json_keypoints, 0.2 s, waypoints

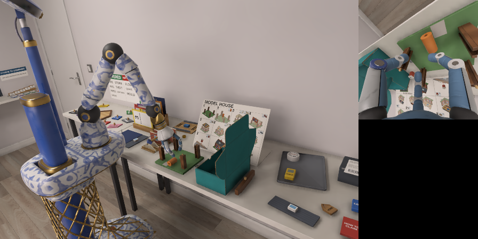R 302 -337 896, 16 -29 -94, 85 52 -2, 47, tips 0 -31 146, 28 16 146, -27 16 146. Base. Camera -496 -1165 1548, 67 64 -38, 66 -75 -10
{"arm": {"points": [282.6, -302.3, 1009.6, 273.1, -354.3, 896.8, 330.3, -319.1, 895.7], "thumb": [0.0, -31.5, 146.3], "index": [27.8, 15.7, 146.4], "middle": [-27.3, 15.6, 146.5]}, "base": [0.0, 0.0, 0.000]}

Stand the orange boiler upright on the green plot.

{"arm": {"points": [342.8, -309.0, 1011.7, 284.7, -343.5, 907.1, 345.7, -324.8, 888.2], "index": [27.3, 15.3, 146.3], "middle": [-26.9, 15.8, 146.7]}, "base": [0.1, 0.2, -0.001]}
